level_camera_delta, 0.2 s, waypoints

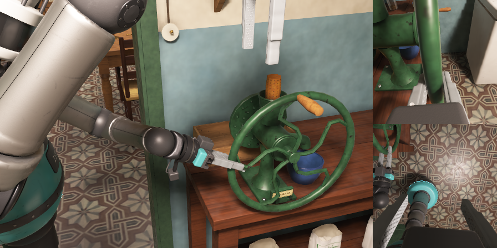R 110 160 560, 0 100 0, 25 0 -97, 80. L 114 534 791, 84 47 26, 30 1 -95, 20. Camera 743, -2 46 89, 100 3 0

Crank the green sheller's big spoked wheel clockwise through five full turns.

R498499499500500500500 L513436504500501505480
